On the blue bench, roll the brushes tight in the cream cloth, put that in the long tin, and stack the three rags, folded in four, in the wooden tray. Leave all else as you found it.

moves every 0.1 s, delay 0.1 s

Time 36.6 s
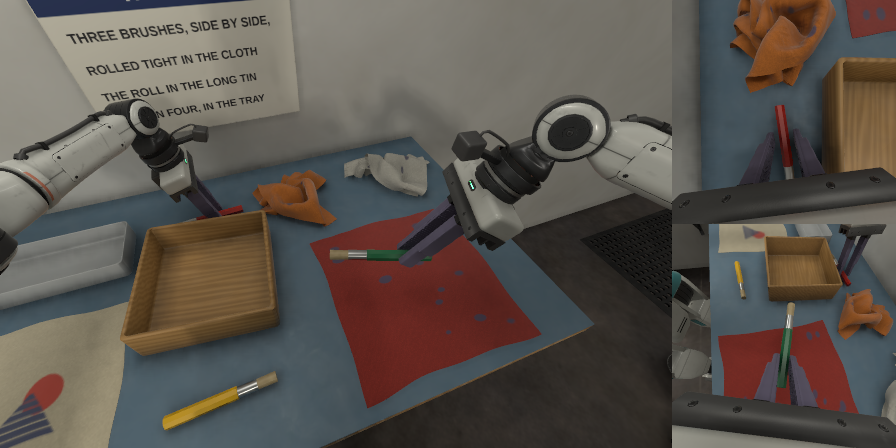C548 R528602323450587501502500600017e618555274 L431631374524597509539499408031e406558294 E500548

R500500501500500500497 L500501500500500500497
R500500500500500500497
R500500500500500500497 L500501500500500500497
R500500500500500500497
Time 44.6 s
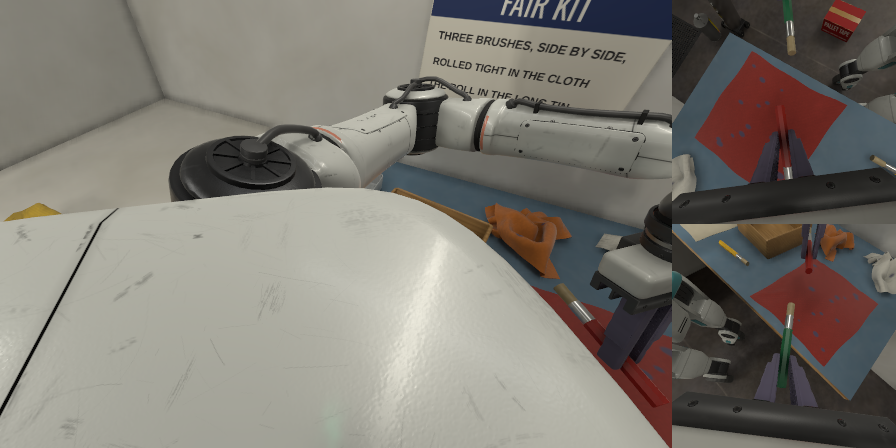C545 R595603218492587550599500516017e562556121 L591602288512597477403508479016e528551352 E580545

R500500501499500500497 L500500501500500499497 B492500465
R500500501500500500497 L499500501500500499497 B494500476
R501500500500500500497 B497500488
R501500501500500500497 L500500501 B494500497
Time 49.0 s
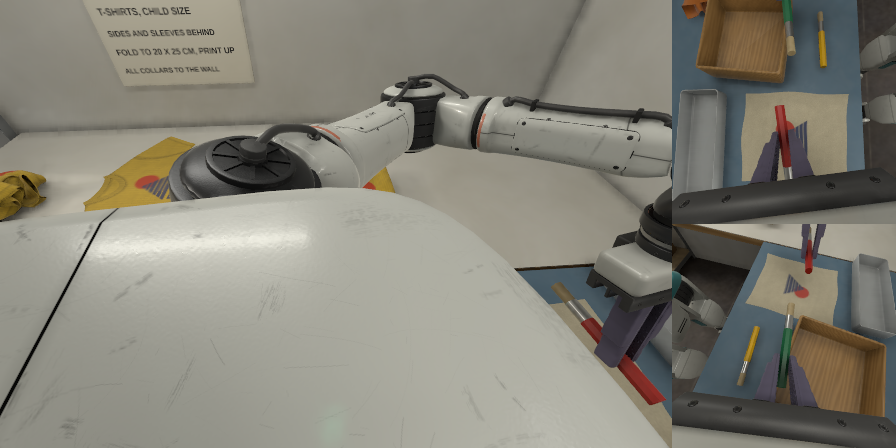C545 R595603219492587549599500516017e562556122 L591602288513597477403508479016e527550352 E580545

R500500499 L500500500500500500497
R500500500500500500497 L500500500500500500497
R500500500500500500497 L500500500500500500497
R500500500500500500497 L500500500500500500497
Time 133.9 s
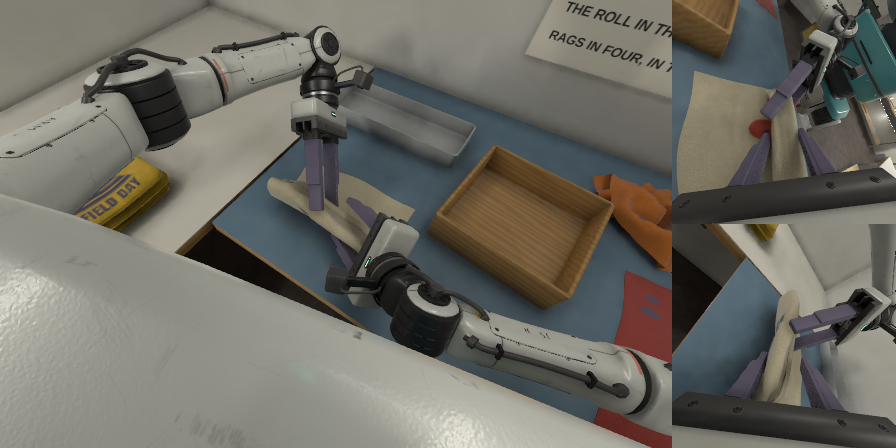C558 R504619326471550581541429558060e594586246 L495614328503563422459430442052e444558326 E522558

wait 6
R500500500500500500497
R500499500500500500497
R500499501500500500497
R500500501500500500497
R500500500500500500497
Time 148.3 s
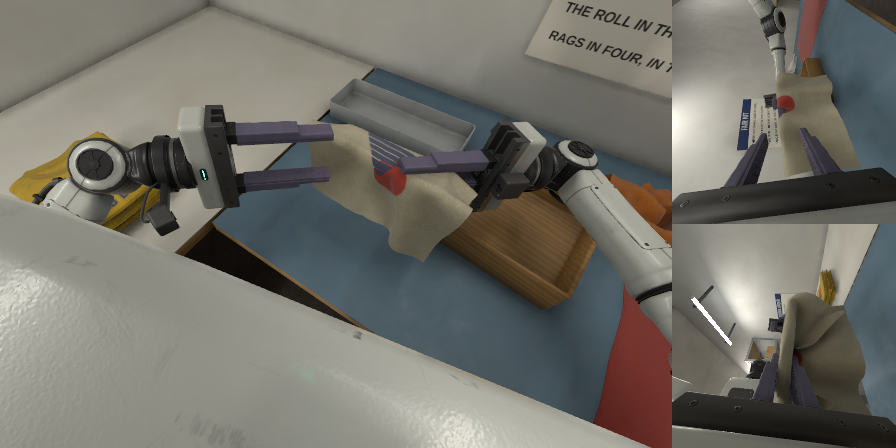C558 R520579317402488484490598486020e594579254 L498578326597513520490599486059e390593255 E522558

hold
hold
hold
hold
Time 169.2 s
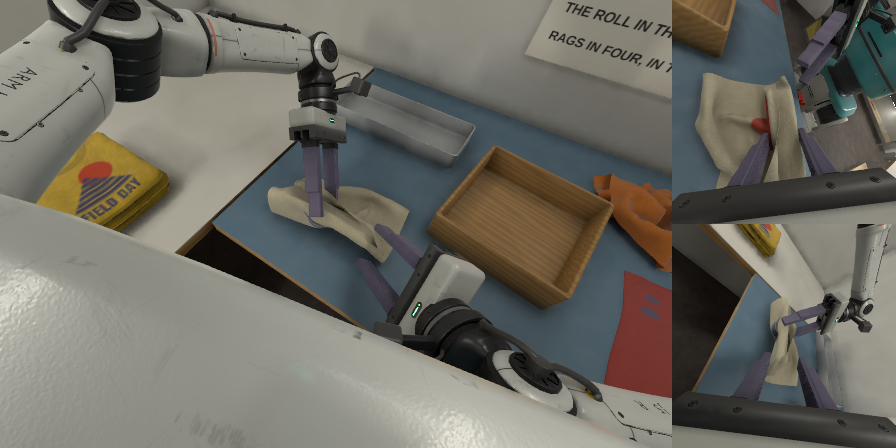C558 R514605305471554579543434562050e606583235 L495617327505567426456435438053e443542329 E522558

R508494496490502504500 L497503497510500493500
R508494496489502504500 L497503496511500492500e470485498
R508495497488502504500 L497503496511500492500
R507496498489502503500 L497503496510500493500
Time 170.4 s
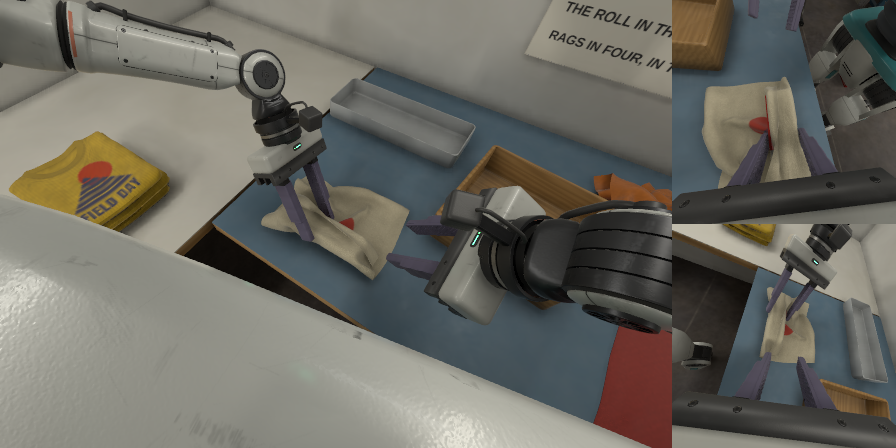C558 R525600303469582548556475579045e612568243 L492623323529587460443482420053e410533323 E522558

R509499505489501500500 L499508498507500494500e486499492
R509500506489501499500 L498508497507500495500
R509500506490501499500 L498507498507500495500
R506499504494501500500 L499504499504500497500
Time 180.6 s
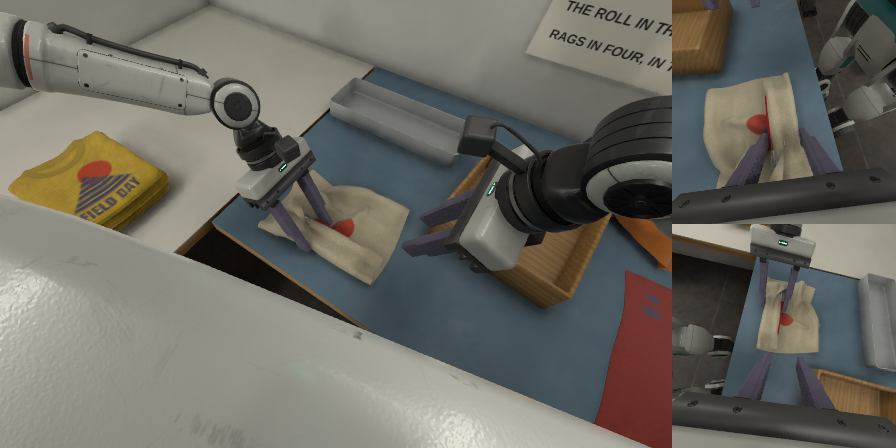C558 R530599306470590531558491581045e611562248 L491627322538588473442500418066e402533318 E522558

hold
hold
hold
R499501505497500497497 L498491501
R499503511495500495500 L496482503501500501500
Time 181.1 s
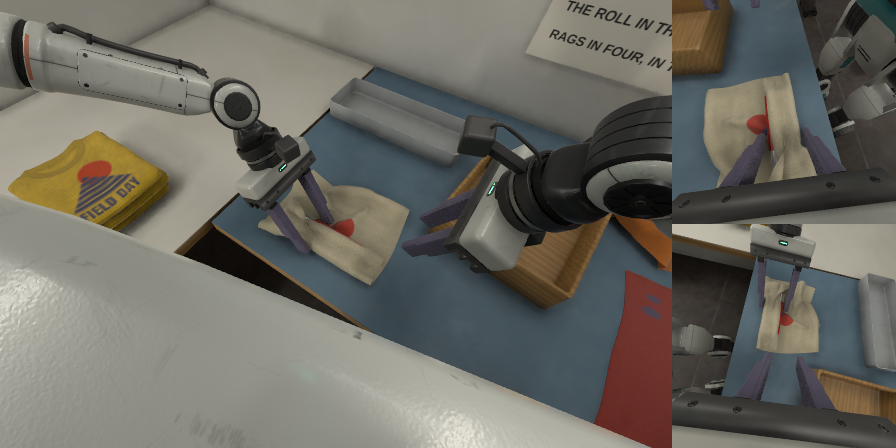C558 R530599306470590531558491581045e611562248 L491626321538588473442500418066e402533318 E522558

R498505514494500494500 L495480504502500502500
R499506514495501495500 L495483504502500503500
R499506515495501495500 L494488504502500503500
R499507516495501495500 L494492505502500503497
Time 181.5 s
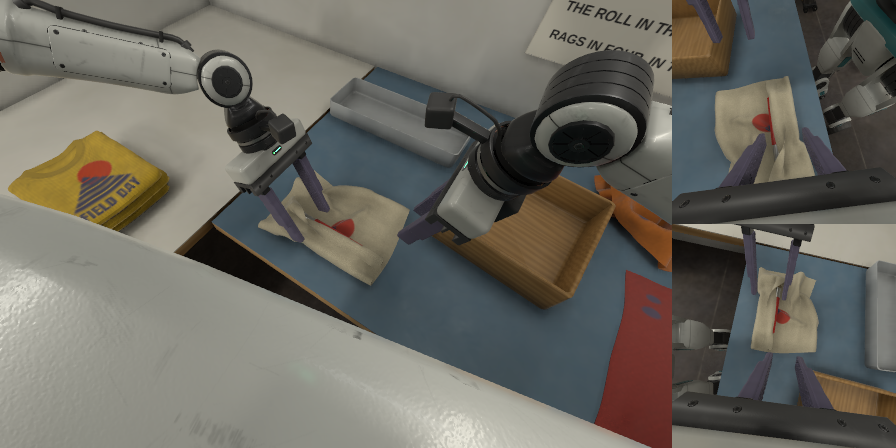C558 R529601312478595522557494582042e605560257 L489618323536590476442500418066e399529317 E522558

R499508516495500495500 L495496508502500504496
R500508517495500495497 L496499511503500505500
R501510517495501495500 L499500516504500506500e512491507
R500511517496501495500 L501500520505500507497e519488510
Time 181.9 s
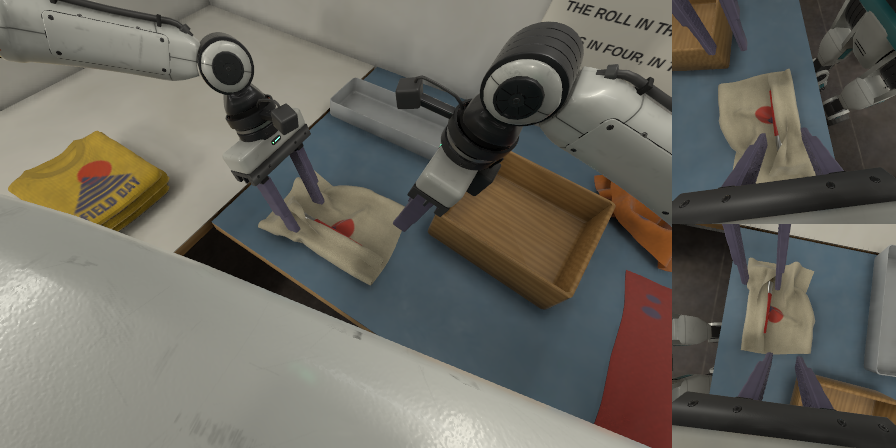C558 R529605319486598514557497582041e598557265 L487617327530593479443500418062e400527317 E522558

R500512518496500495500 L503500524506500508500e522490511
R501513518496500495500 L504500528506500509497
R501513519496500495500 L506500533507500510500
R501515520496500495500 L508500536508500511497
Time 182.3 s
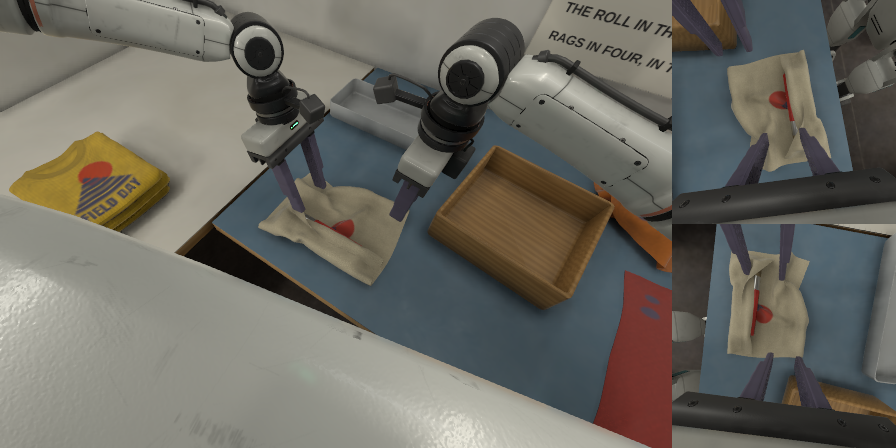C558 R529611327493600507557499582039e589556271 L488617339517598488442500418056e410524322 E522558

R501516521496500495500 L509500538508500512500e541492512
R501515519496500496500 L508500537508500511497e539493509
R501509512 L505499523506500507500
L501500507503500502497
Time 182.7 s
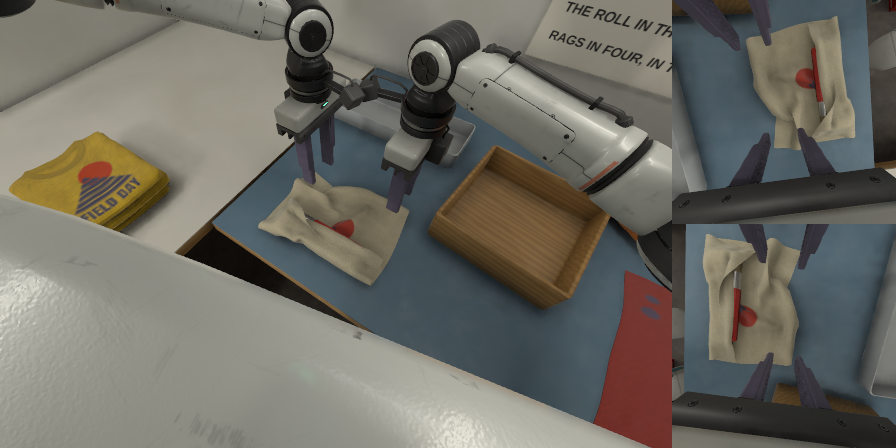C558 R530617335499600499557501582039e577554276 L492617355501600499442500418050e427521326 E522558

hold
L500500499500500500497
L500500500
L500500500500500500497
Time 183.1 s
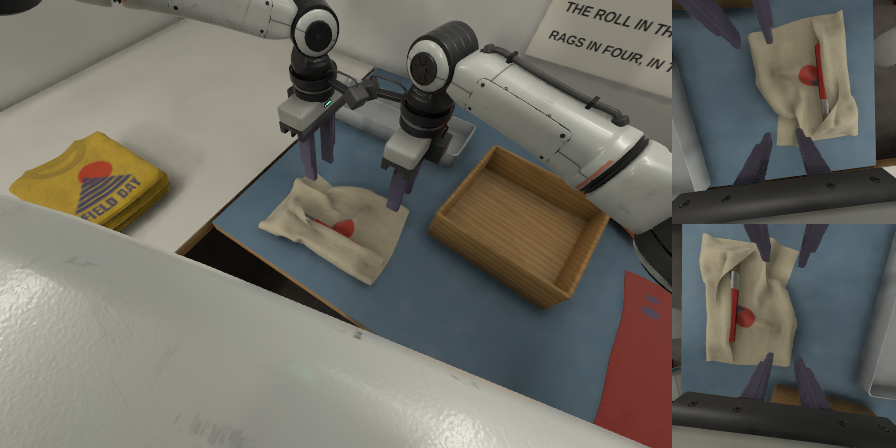C558 R530617336500600500557500582039e576554277 L492617355500600500442500418044e429520327 E522558

R500501500 L500501500
R500506500 L497507500
R500512500 L495513501500500500497
R500514500500500499500 L494514501
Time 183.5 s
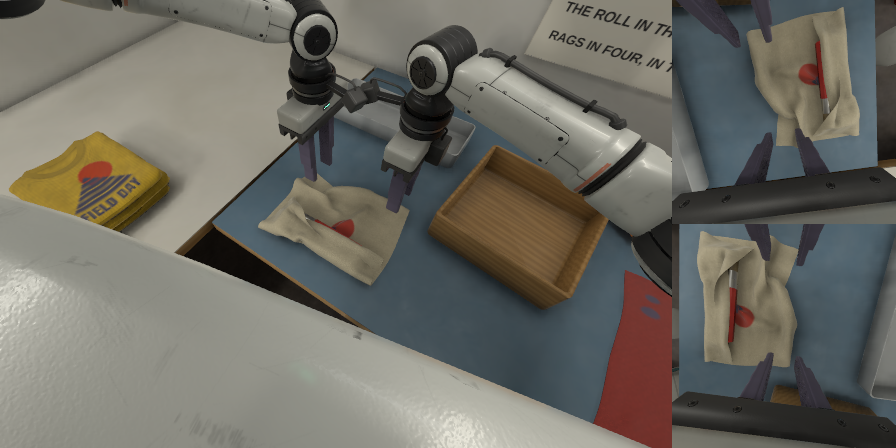C558 R530619336500600500557500582039e576555277 L491619355500600500442500418038e428521327 E522558

R500512501500500499497 L495513501
R500510501 L496512501
R500510500 L496510501
R499509500 L497508500
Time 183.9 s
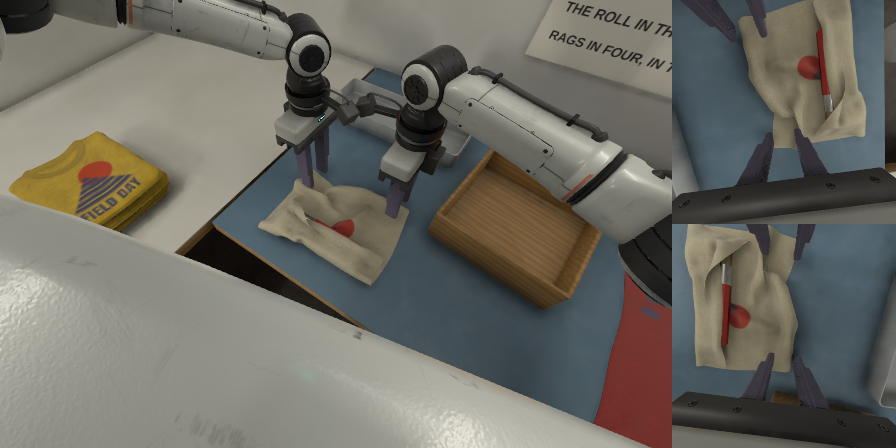C558 R530625336500600500557500582036e575557276 L489625356500600500442500418038e428524327 E522558

R499507500 L498507500500500500497
R500505500 L499506501
R500504500 L500505501
R500504500 L501504500
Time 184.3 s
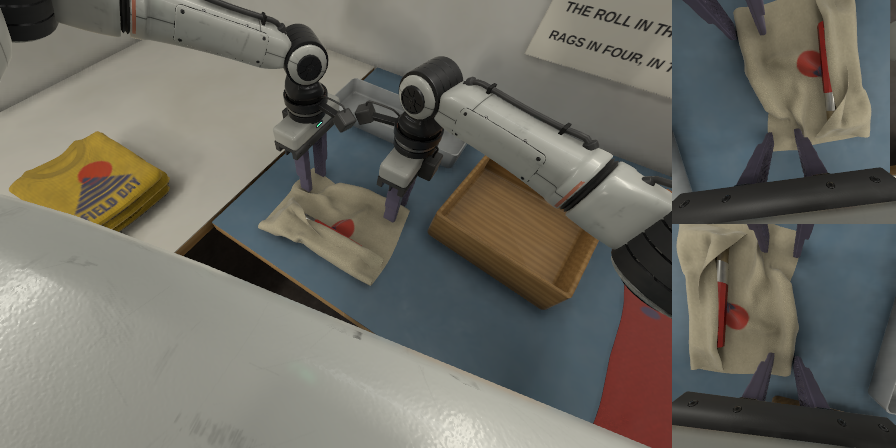C558 R530628336500600500557500582036e574559276 L488628356500600500442500418036e427526328 E522558

R500504500 L500503499
L500503500
R500501500 L500502500
hold
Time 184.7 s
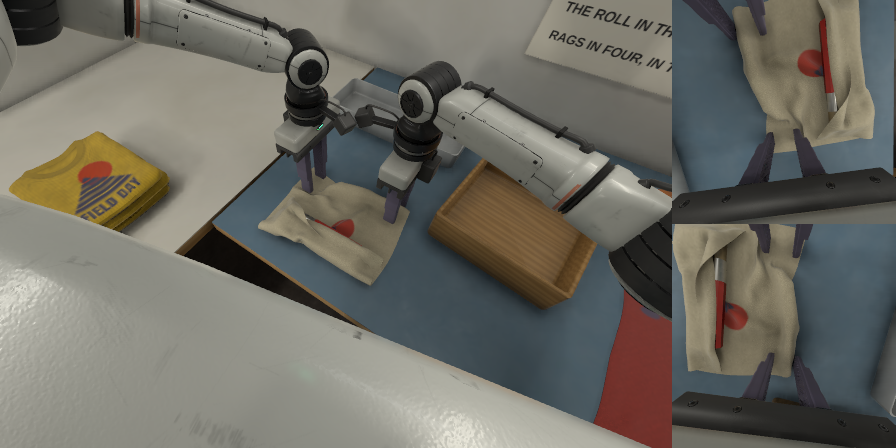C558 R530629336500600500557500582036e574559276 L488629356500600500442500418035e428527328 E522558

hold
R499501499500500500496 L499501499500500500496
hold
R499501498500500500496 L499501498500500500496
R498501497 L499501498500500500496
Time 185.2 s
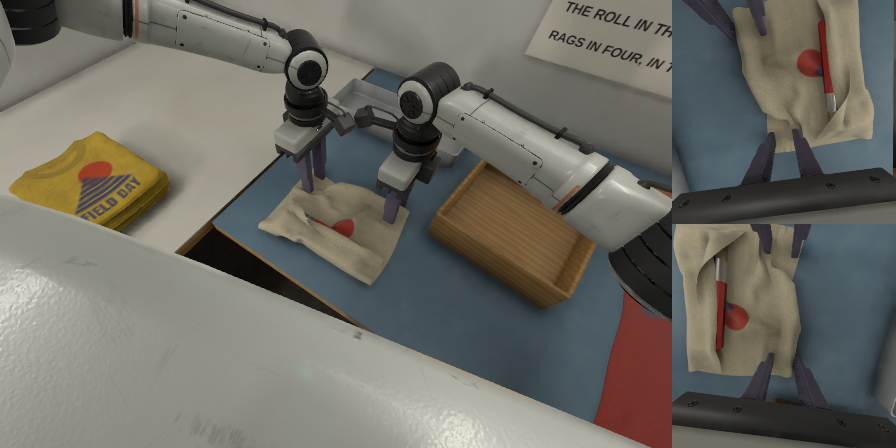C558 R530629336500600500557500582036e574560276 L488629356500600501442500418031e427527328 E522558

R498501497 L499501499e502496500
R499501498500500500496 L499501499e501497500
R499501498 L499501499
R498501498500500500496 L499501499499500500496
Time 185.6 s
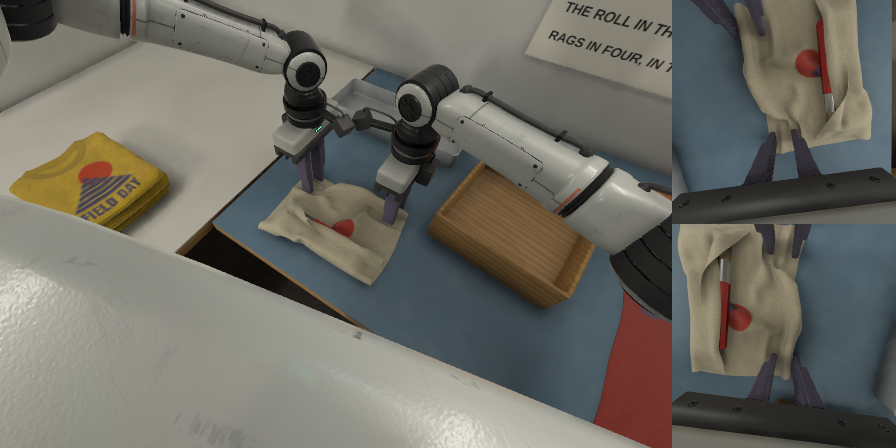C558 R529629335500600500557500582028e575560275 L488629355500600501442500418027e427526328 E522558

R498501497 L499501498
R499501497500500500496 L499501499500500500496e497505500
hold
R500501500500500500496 L500501500500500500496
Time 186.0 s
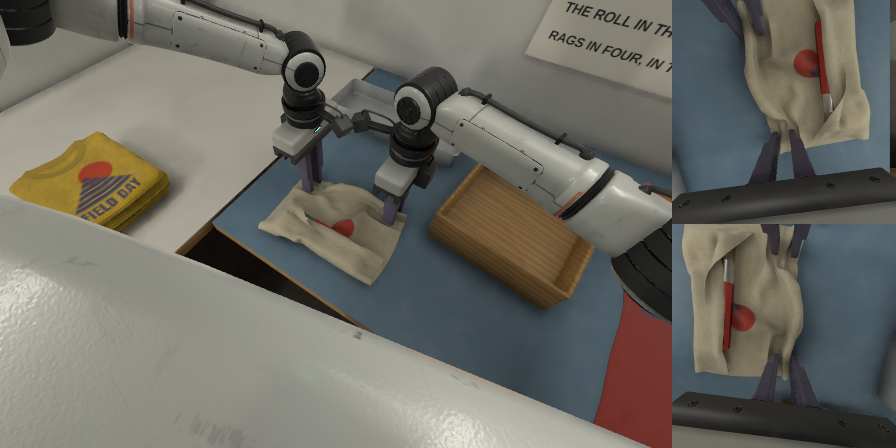C558 R528629334500600500557500582020e575561275 L487629355500600500442500418019e426527328 E522558

hold
R500501501500500500496 L500501500500500500496
hold
R500501501500500500497 L500501500500500500497
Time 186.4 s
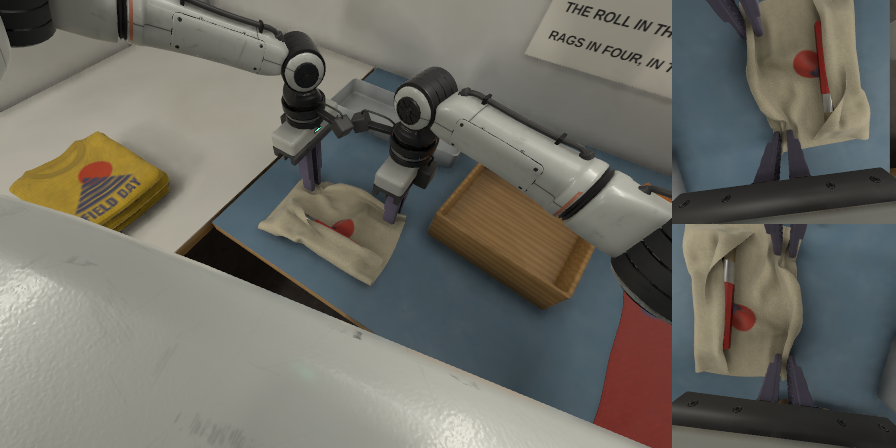C558 R528629334500600500557500582012e575561275 L487629355500600500442500418011e426527328 E522558

hold
R500500500500500500497 L500501500500500500497
hold
R501501501500500500503 L499501500500500500505
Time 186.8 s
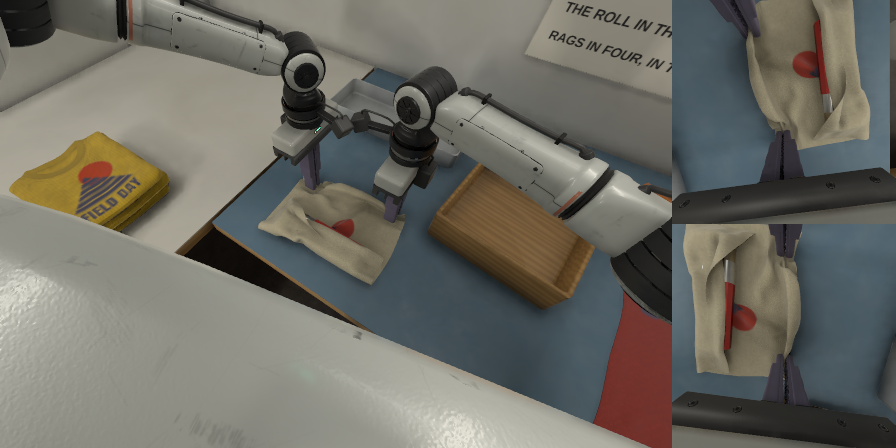C558 R528629334500600500557500582004e575561275 L487629355500600501442501418002e426527327 E522558

hold
hold
hold
R500500500 L500500500
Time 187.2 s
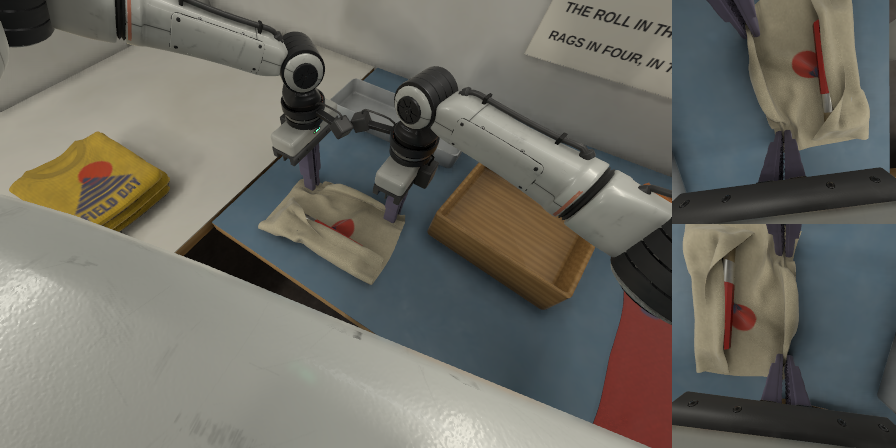C558 R528629334500600500557500582006e575561275 L487629355500600501442501418003e426527327 E522558

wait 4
R500500500500500500497 L500500501500500500497
hold
hold
L500501500500500500505
L500501500500500500505
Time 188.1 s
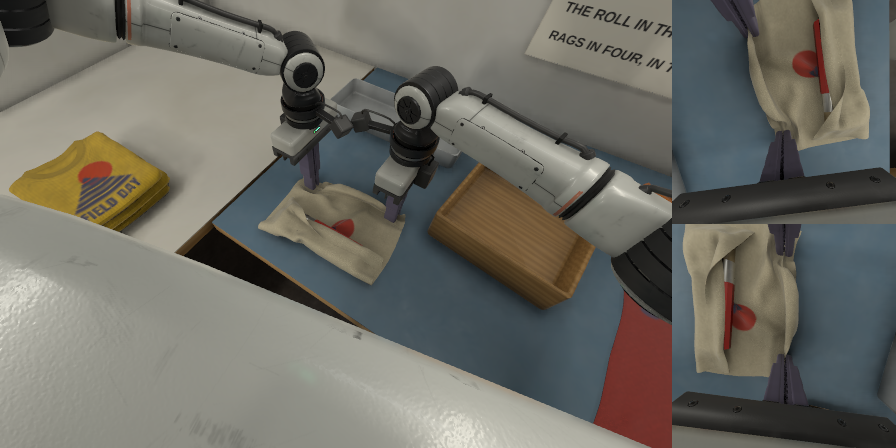C558 R528629334500600500557500582002e575560275 L487629355500600501442501418001e426527327 E522558

hold
R500501500500500500505
hold
R500500500
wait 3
R500496500 L503497503
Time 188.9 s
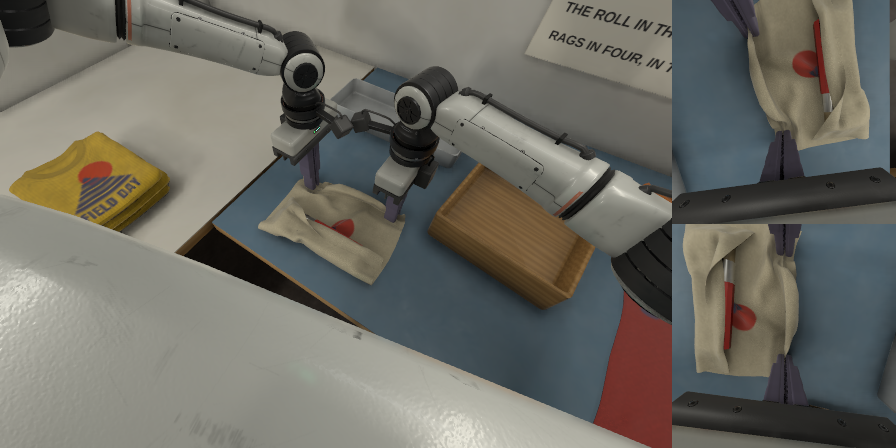C558 R528629334500600500557500582002e575561275 L487629355500600501442501418001e426527327 E522558

R501493500 L505493507
R501491500 L505491508
R500491499 L505491507
R500491499 L504491505
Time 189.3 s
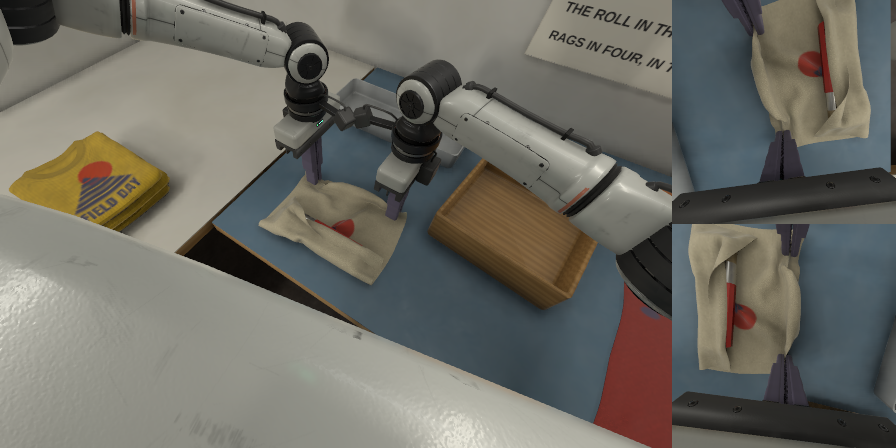C558 R528626334500600500557500582002e576559275 L489626357500600500442500418001e427527328 E522558

R500491500 L502490503
R500491500 L501490502
R499491499 L500490501
R499491498 L500490500
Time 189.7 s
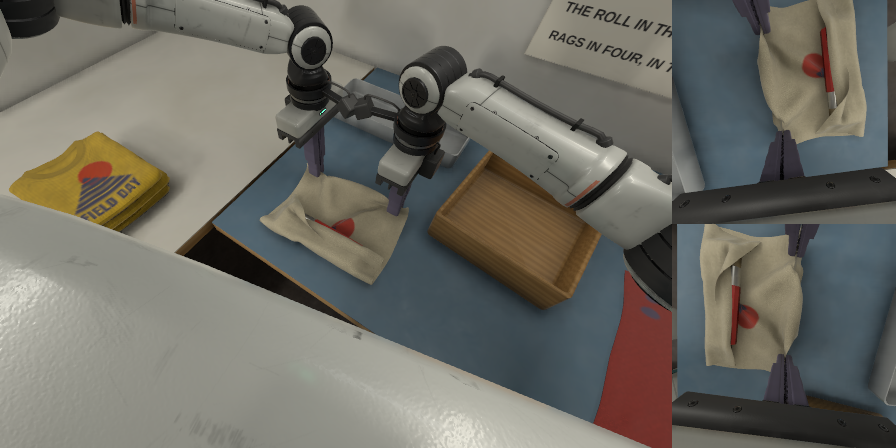C558 R528622333500600500557500582002e576558276 L490622358500600501442501418001e428525328 E522558

R499491497 L500490499
R498492496 L500490499
R498492496 L499489500
R497491496 L499489500
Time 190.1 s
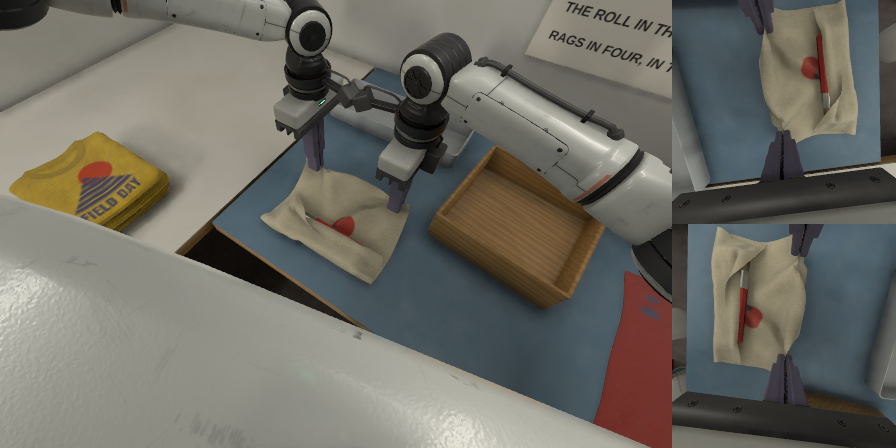C558 R528618332500600500557500582002e577557276 L490618358500600501442501418001e427523327 E522558

R497491496 L499489499499500500500e498492498
R497491495 L499488498
R497492494 L499488498
R496492493 L498488497
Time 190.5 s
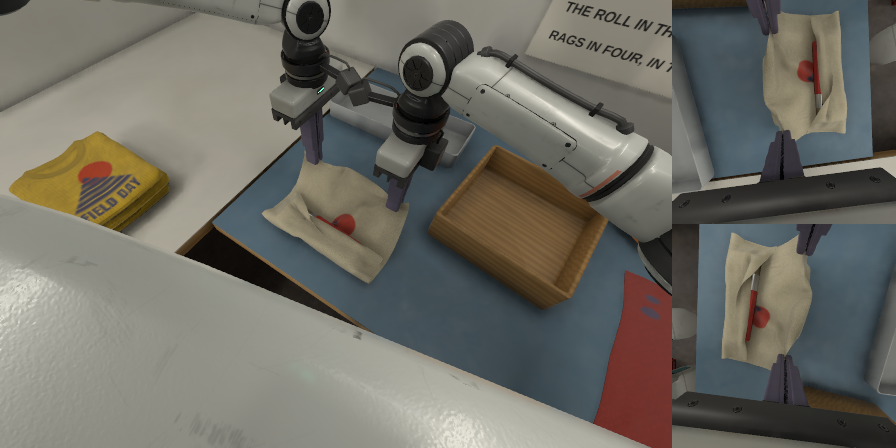C558 R526614330500600500557500582002e578555276 L489612358500600500442500418001e426520326 E522558

R496492494 L498489497
R497495496 L499493498
hold
hold
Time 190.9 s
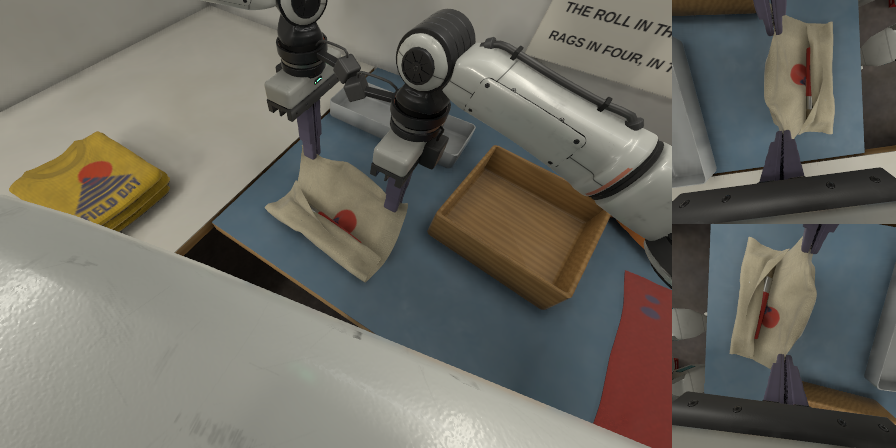C558 R525611328500600500557500582002e578555276 L489608357500600500442500418001e424518326 E522558

hold
hold
hold
hold
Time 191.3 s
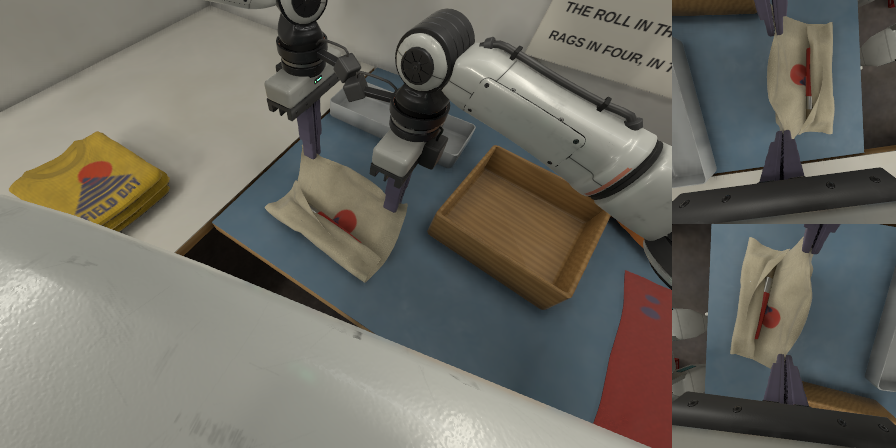C558 R525611328500600500557500582002e578555276 L489608357500600500442500418001e424518326 E522558

hold
R496496494501500500500 L496497495500500499500
R492492489502500501500 L492494489501500498500
R491491487502500501500 L491493487501500498500
R491493487501500500500 L491495488500500498500
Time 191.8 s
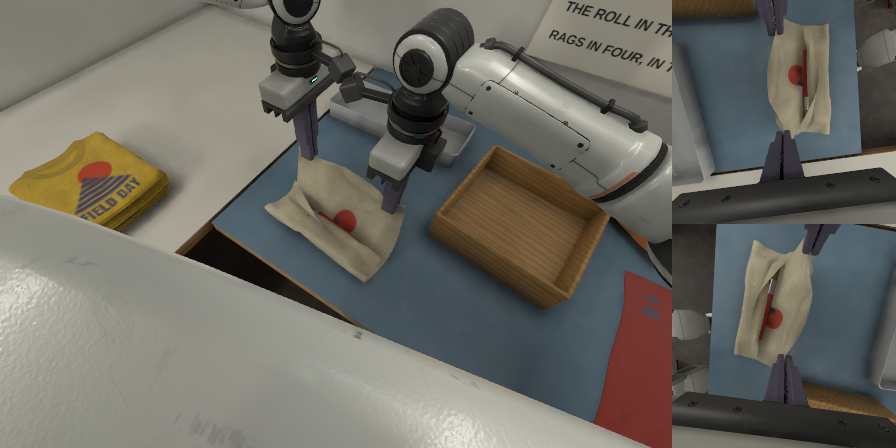C558 R523609325499600502557499582002e580555275 L487606354502600501442502418001e418517324 E522558

R492495487502500500500 L492497488499500498500
R491495488502500501500 L492497488500500498500e485496493
R492496488502500501500 L492498488501500498500
R492498488502500500500 L492499488500500497500
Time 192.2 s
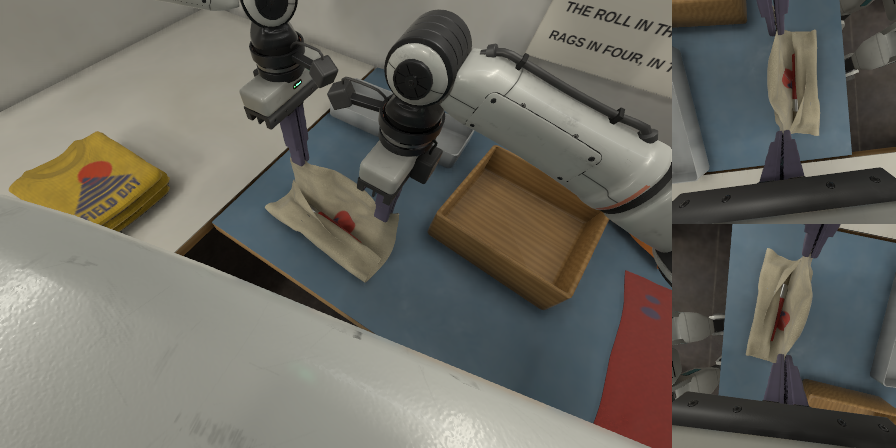C558 R519606319498600506557496582002e581556275 L483605348506600501442504418001e411516321 E522558

R492500488503500500500e502500499 L491501488500500497500
R492502488503500500500 L491502488501500497500
R492503489503500500500 L492503487501500497500
R491504489503500500500 L492504487501500497500
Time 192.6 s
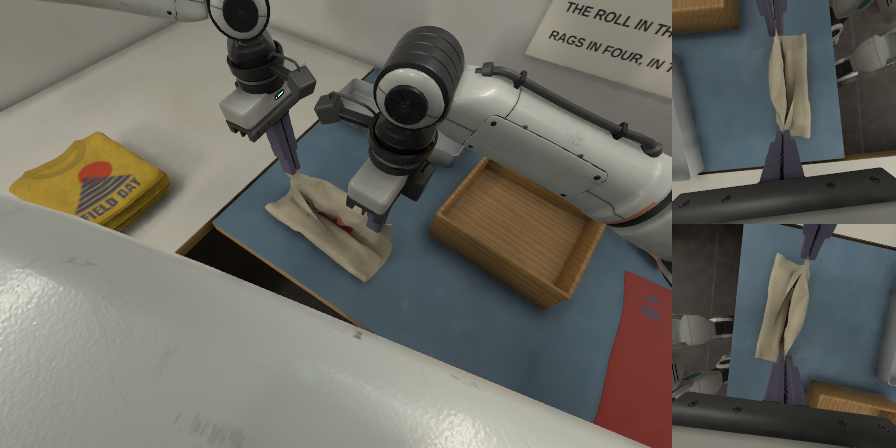C558 R516607314499600510557493582002e582556274 L479605344510600502443507418001e405517318 E522558

R491505488503500500500 L491505488501501497500
R492506488503499500500 L491506488501501497500
R493507489504499500500 L492507488501500497500
R494507491504500500500 L493508489502500497500
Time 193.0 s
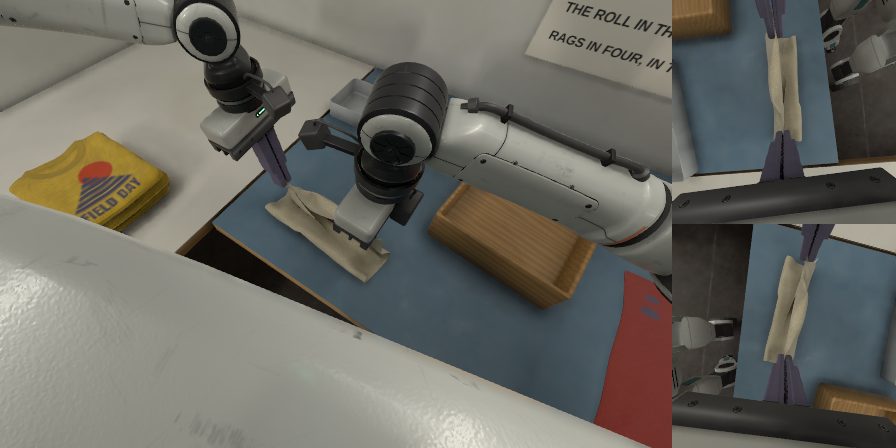C558 R512609309499599515557489581002e581559273 L476607338515599504443512419001e397520314 E522558

R494507492503500499500 L493507491502500497500
R495506492503500499500 L494507492502500497500
R496506493504500499500 L495507493502500497500
R496507494504500499500 L496507494502500497500e487512490
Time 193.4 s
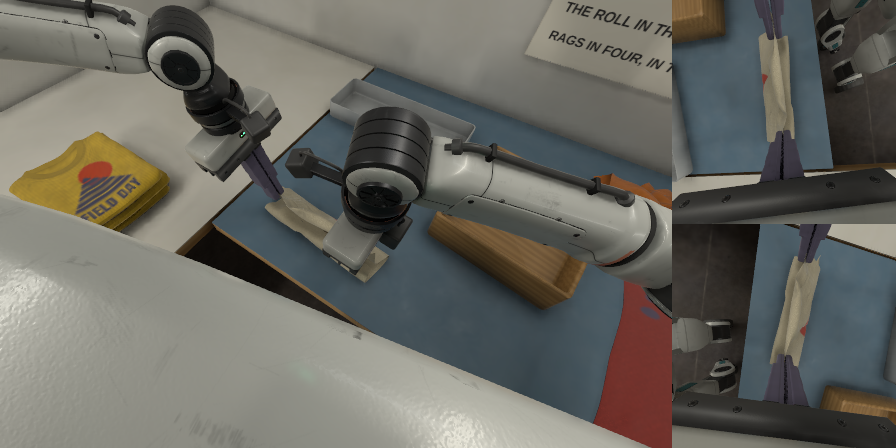C558 R509612305500598521557483581002e581561273 L473611334519598507443517419001e390524309 E522558

R496506495503499499500 L497507495502501497500
R496507496503499499500 L497508496502501497500
R497507496503500499500 L497508496502500497500
R498507496503500499500 L497508496502500497500
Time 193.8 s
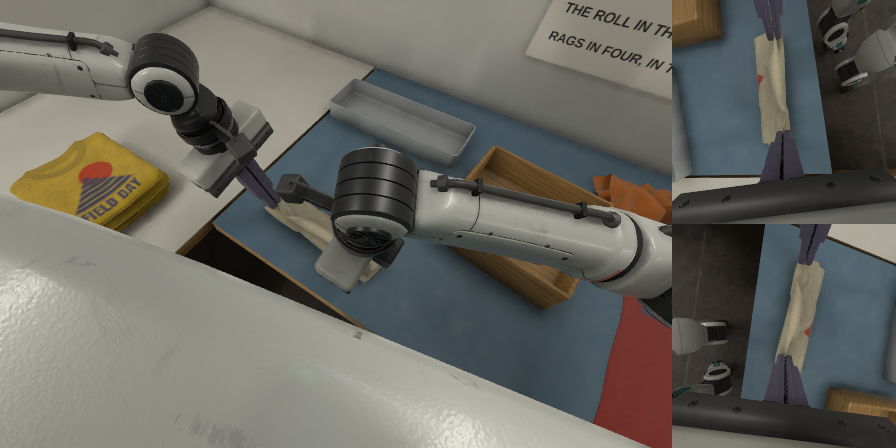C558 R507615303501597526556478580002e580563273 L471614332524597510443522421001e385528305 E522558

R498507497504500499500 L498508497502500497500
R498508497504500499500 L498508497502500497500
R498508497503499499500 L498509497502500497500
R498508497503499499500 L498509497503500497500e494509492
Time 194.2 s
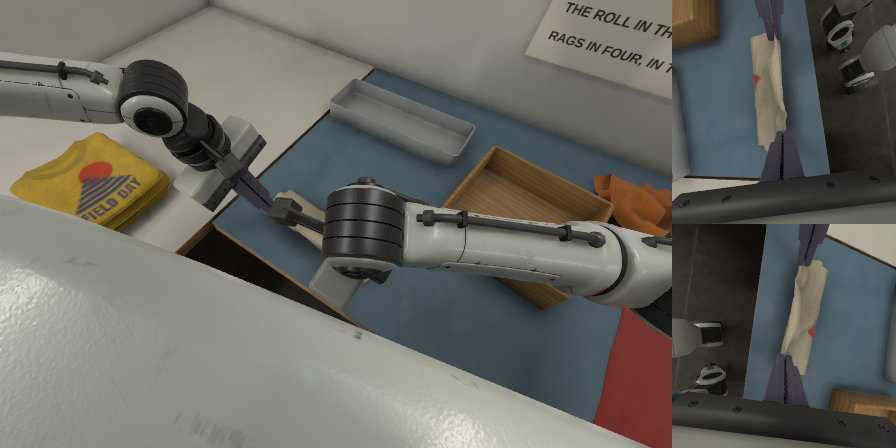C558 R506618302503595531555472579002e578565272 L470618330528595513445527421001e382531301 E522558

R499508498503500499500 L498510498503500498500e494510494
R499508498503500499500 L498509498502501498500e495506494
R499508499503500499500 L499508498502501498500
R499508500502500499500 L500508499502500498500
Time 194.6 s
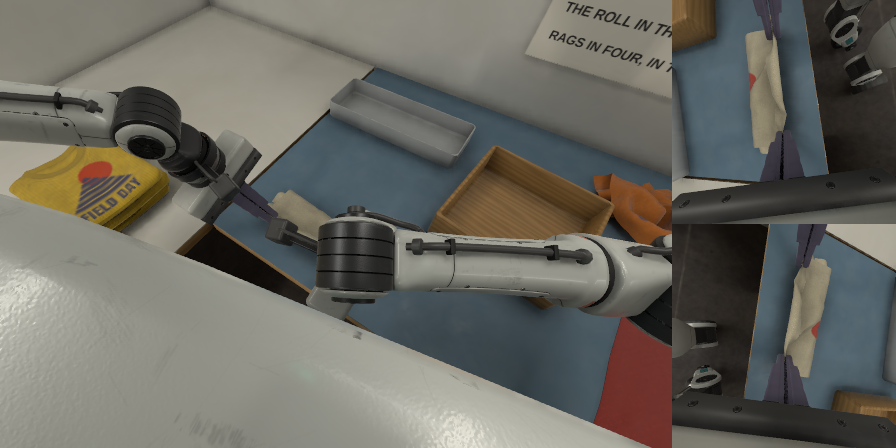C558 R506622301504593536554468578002e578566272 L469622329532593516445532423001e379534298 E522558

R500507500502500499500 L500507500502500498500
R501506500502500499500 L500506500
R501505501501500499500 L501506500501500499500
R501505501501500499500 L501506502502500499500
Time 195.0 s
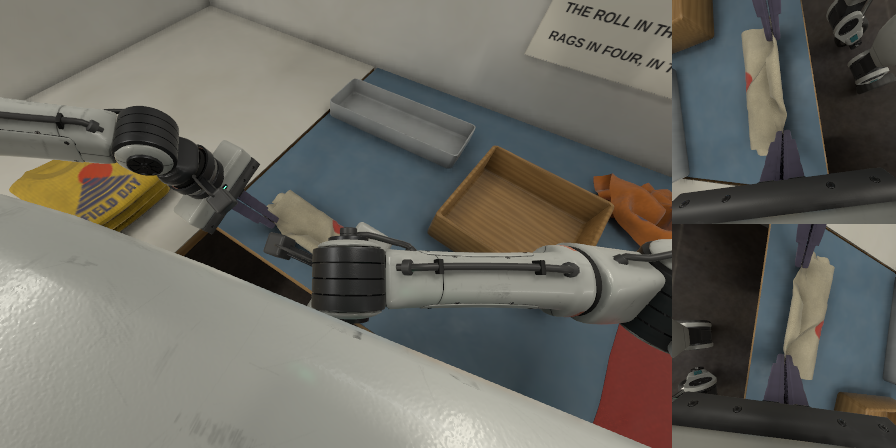C558 R506625301506592539554464576002e577568271 L469625329534592518446535424001e379535297 E522558

R501505502501500499500 L501505503
R501504502501500499500 L501504502
R501503502
hold
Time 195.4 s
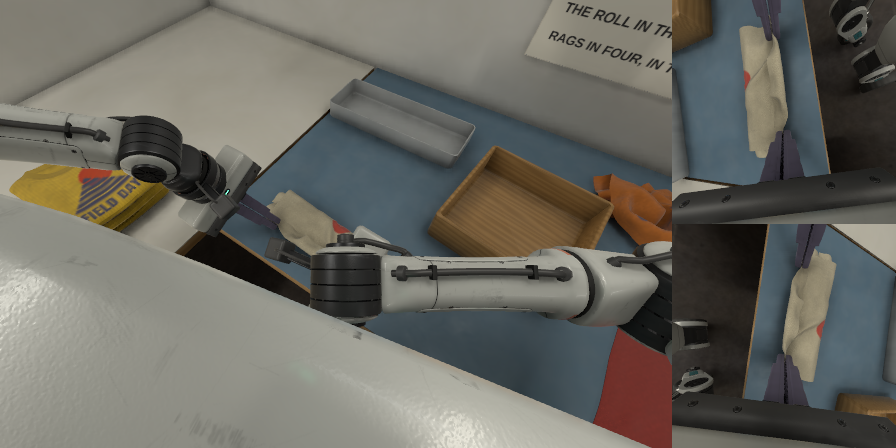C558 R506627301507591540553463576002e577568271 L469627329535591520446537424001e379536298 E522558

hold
hold
hold
R499500498501500500500 L499500499501500499500
R498500497503499501500 L499501498502500498500
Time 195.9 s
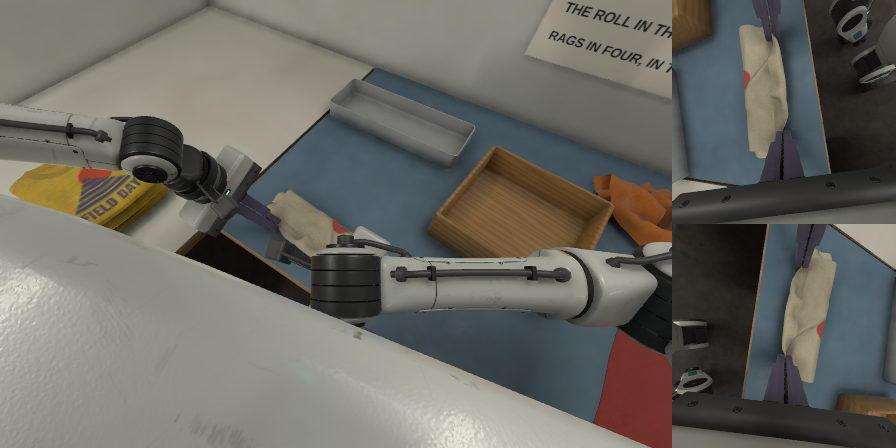C558 R506628301507591540553462576002e577568271 L469627330535591520446537424001e379536298 E522558

R497500496504499501500 L499501497502500498500
R498500496503499500500 L498501497502500499500
hold
hold
